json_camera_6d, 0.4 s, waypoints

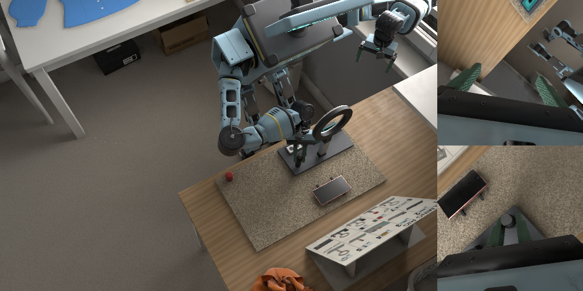R 328 55 1612, 2 92 40, -100 0 7, 22. L 616 -326 1580, 6 51 86, -85 -42 31, 110. Base. Camera 2267, -5 -51 -86
{"right": {"position": [0.328, 0.055, 1.612], "rotation": [-0.063, 0.399, -0.915, -0.998, -0.004, 0.066], "gripper": 0.022}, "left": {"position": [0.616, -0.326, 1.580], "rotation": [-0.520, 0.749, -0.411, -0.852, -0.423, 0.307], "gripper": 0.110}, "base": [0.000, 0.000, 0.000]}

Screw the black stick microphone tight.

{"right": {"position": [0.328, 0.055, 1.612], "rotation": [-0.060, 0.402, -0.914, -0.998, -0.004, 0.064], "gripper": 0.000}, "left": {"position": [0.616, -0.326, 1.580], "rotation": [-0.520, 0.749, -0.412, -0.853, -0.423, 0.306], "gripper": 0.110}, "base": [0.000, 0.000, 0.000]}
